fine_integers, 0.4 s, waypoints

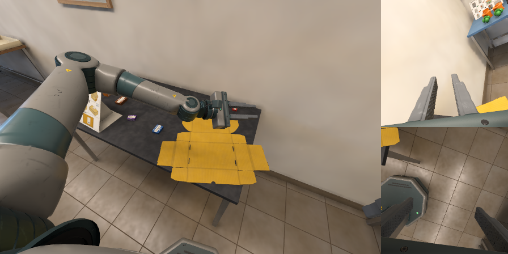R 343 -440 309, 0 0 -100, 0 -100 0, 128. L 623 -97 330, 44 -87 -22, -81 -28 -51, 30. Base. Head 15 46. Camera 132 19 709, 67 18 -72, 26 -97 0
34270,-44010,30946,-31393,2,29,12800,62259,-9703,33023,14996,-16371,17014,3039,0,0,0,2626,8028

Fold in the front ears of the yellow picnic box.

34709,-44833,29732,-31058,679,-235,7709,61575,4394,17826,24753,-8037,9717,1542,5,20,1,2603,8027
